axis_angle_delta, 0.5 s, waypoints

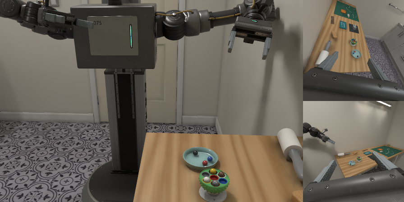R 440 -47 361, 50 86 -7, 85 -47 25, 110. L 477 480 279, 79 -27 -55, -22 -96 15, 90. Camera 1322 260 474, -92 -8 -39, -8 100 -2

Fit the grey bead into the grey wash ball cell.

right position: 0.2 0.1 -0.1; rotation: -0.53 0.79 0.31 0.1
left position: 10.8 -0.8 -6.1; rotation: -0.20 0.97 0.15 7.7; gripper: 7.5
